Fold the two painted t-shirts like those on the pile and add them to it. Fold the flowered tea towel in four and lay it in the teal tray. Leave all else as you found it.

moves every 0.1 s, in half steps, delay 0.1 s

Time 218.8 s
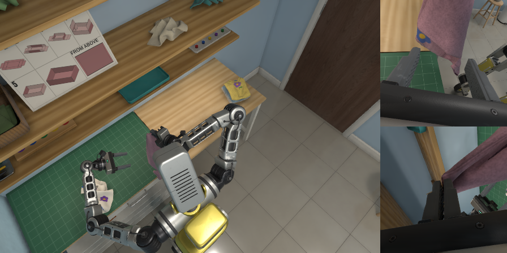C560 R445761396430542558526591467004e544730401 L406811380584540535538500408066e381806294

R497500495508478511500e538514500
R497500495508478511500e536516502
R497500495509478510500e533510495
R495502495511478506500e530502491
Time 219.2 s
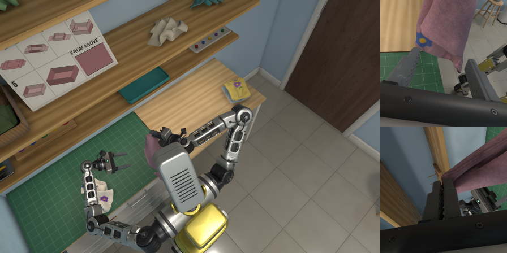C560 R444761394417531547523595478004e553733401 L406811380584540535538500408066e381806294

R494502497513480504500e524502492
R496502497515480505500e521506493
R496502497513480504500e521510497
R497504495513480504500e518512501
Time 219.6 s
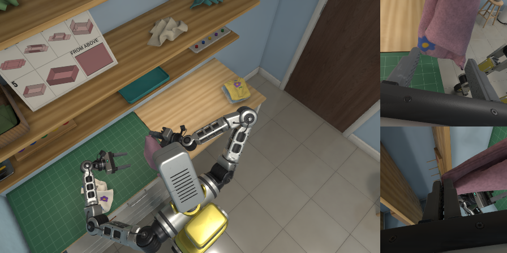C560 R443762394410523536522597491004e558733399 L406811380584540535538500408066e381806294

R497504495513480504500e516514503
R497502495513480504500e515514505
R498500498516482503500
R500500500516484501500
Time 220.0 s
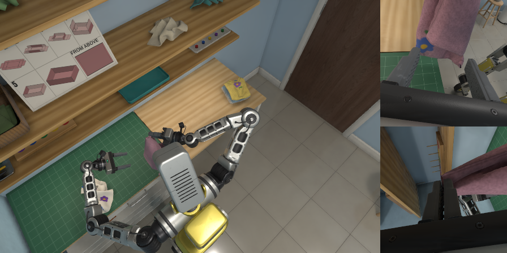C560 R442762393404517524519598505004e562736400 L406811380584541535538500408066e381806294

R500500500516484501500
R500500500516484501500
R500500500518484501500
R498498500516486501500
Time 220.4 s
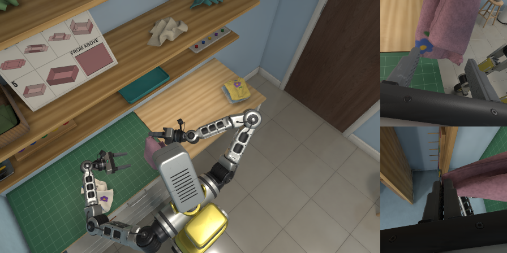C560 R442763393402515514517597519004e565738400 L406811380584541535538500408066e381806294

R500498500508492499500
R500498500502496498500
hold
hold
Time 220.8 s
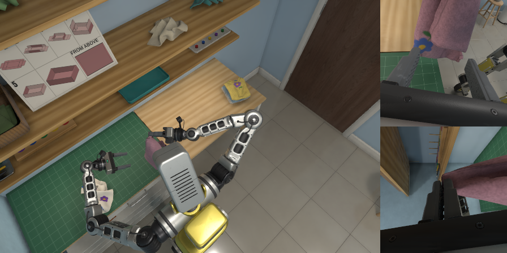C560 R442762393401514509516595526004e566738399 L406811380584541535538500408066e381806294

hold
hold
hold
hold
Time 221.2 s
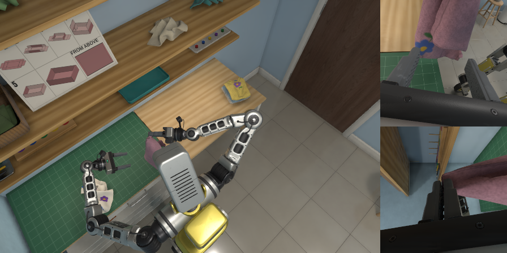C560 R442762393402515509516595526004e566738399 L406811380584541535538500408066e381806294

hold
hold
hold
hold
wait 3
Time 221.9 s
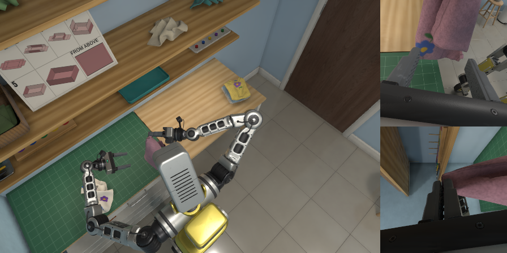C560 R442762393402515509517595526004e566738399 L406811380584541535538500408066e381806294

hold
hold
hold
hold
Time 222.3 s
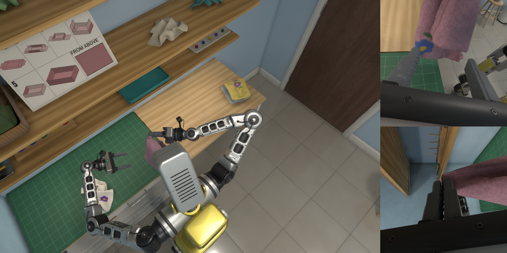C560 R442762393402515509517595526004e566738399 L406811380584541535538500408066e381806294

hold
hold
hold
hold
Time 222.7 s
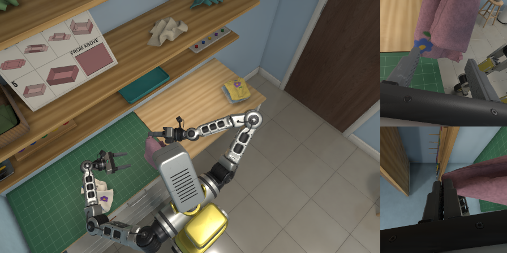C560 R442762393402515509517595526004e566738399 L406811380584541535538500408066e381806294

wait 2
L510510512503506494504
L520520524504512488509
R500502502 L524526528504514487500
L524524528505514485504
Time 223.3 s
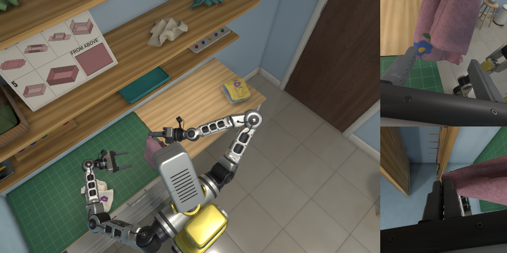C560 R442762393402515509517595526004e566738399 L407813381587538533536500407075e383807298

L524524526505514485500
L522524526504512487500
L514514516503508492500
hold
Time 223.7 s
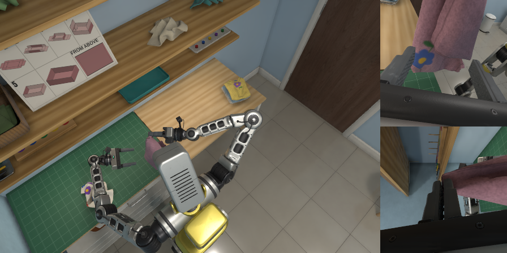C560 R442762393402515509517595526004e566738399 L413819388594525523524500403079e389810308

L500500500
hold
hold
hold
hold
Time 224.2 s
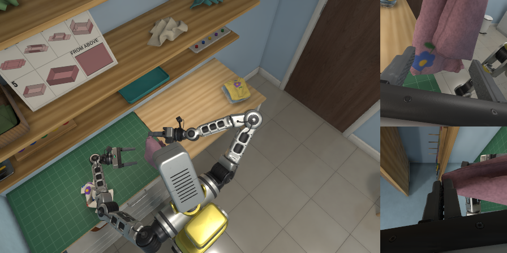C560 R442762393402515509517595526004e566738399 L414819389594524522523500403079e390809310

hold
L513500506500504498494
L526502512500510498489
L534502516500512498500
L534502516500510498500
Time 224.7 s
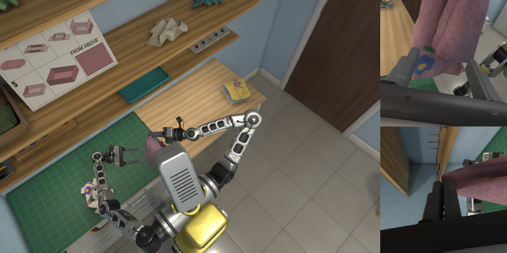C560 R442762393402515509517595526004e566738399 L416819390595523519520500402068e391809313

L533504511500508498500
L531504507500506498496
L532504503500504498500
L532504503500504498487
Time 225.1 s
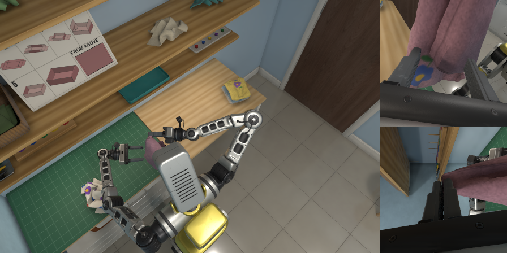C560 R442762393402515509517595526004e566738399 L424820393597522513513500401064e395809317

L522504502
L510502502500500500487
L504500501500500500500
L504500501500500500487
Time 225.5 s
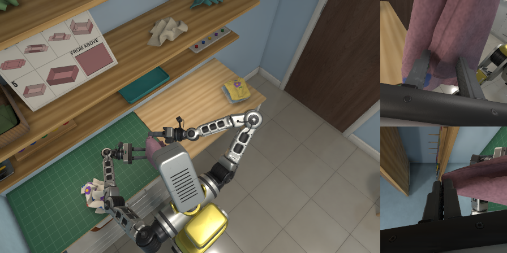C560 R442762393402515509517595526004e566738399 L428821393597521511512500401038e396811318

L506502499
L506502499500500500490
L504502501500500500490
L504500501500500500492
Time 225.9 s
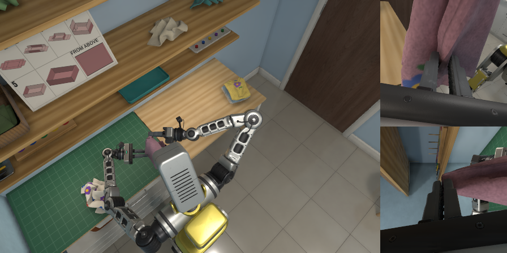C560 R442762393402515509517595526004e566738399 L430821393597521511512500401015e396812317

L506500501500500500492
L504500499500500500492
hold
L500502500
